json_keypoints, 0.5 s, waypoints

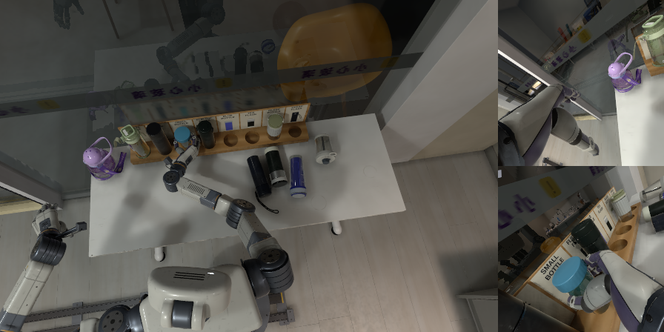R 739 -79 867, 96 4 -28, 4 -100 1, 56, tips 16 11 125, 22 82 125, 4 82 126, -13 81 121, -28 77 109. L 479 400 1050, 20 10 -97, -95 -24 -22, 96, tips 15 12 123, 21 -106 124, 4 -106 125, -13 -107 122, -28 -104 102. Base. Camera 42 -138 2177, 34 -12 -93, -34 -94 0
{"right": {"points": [623.9, -84.2, 900.8, 737.3, -41.5, 866.7, 740.7, -117.1, 867.4], "thumb": [16.5, 11.5, 124.7], "index": [21.6, 81.8, 125.5], "middle": [4.1, 82.4, 125.6], "ring": [-12.5, 81.3, 121.4], "little": [-27.7, 77.4, 109.1]}, "left": {"points": [455.2, 387.5, 1167.3, 424.4, 386.0, 1037.7, 534.0, 413.9, 1063.2], "thumb": [15.1, 12.0, 123.1], "index": [21.1, -105.7, 124.2], "middle": [4.0, -106.2, 125.3], "ring": [-12.5, -106.9, 121.6], "little": [-28.1, -104.4, 102.2]}, "base": [0.0, 0.0, 0.000]}

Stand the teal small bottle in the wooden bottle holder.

{"right": {"points": [624.1, -84.2, 900.9, 737.0, -30.4, 866.7, 741.4, -128.2, 867.4], "thumb": [15.4, -3.4, 123.8], "index": [21.5, 96.8, 125.5], "middle": [4.0, 96.0, 125.6], "ring": [-12.7, 94.7, 121.6], "little": [-27.7, 93.6, 107.2]}, "left": {"points": [455.4, 387.3, 1167.3, 424.6, 385.9, 1037.7, 534.3, 413.8, 1063.2]}}
